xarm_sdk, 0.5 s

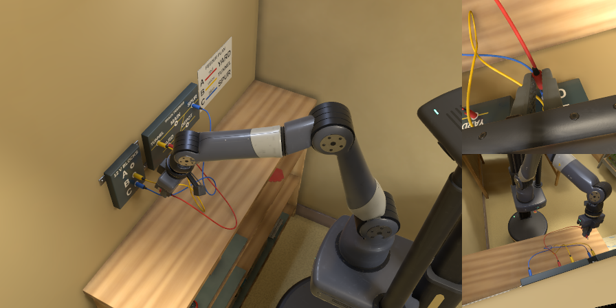R 599 220 249, 37 1 -93, -1 100 1, 12. Base. Camera 75 841 1235, 32 -61 -73, -89 -46 0
arm.set_servo_cartesian([599.0, 219.6, 248.9, 179.3, 21.9, -179.7])
arm.set_gripper_position(90)
base.move(0.0, 0.0, 0.0)

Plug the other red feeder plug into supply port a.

arm.set_servo_cartesian([664.6, 219.3, 288.5, 179.3, 22.1, -181.2])
arm.set_gripper_position(0)
base.move(0.1, 0.0, 0.0)
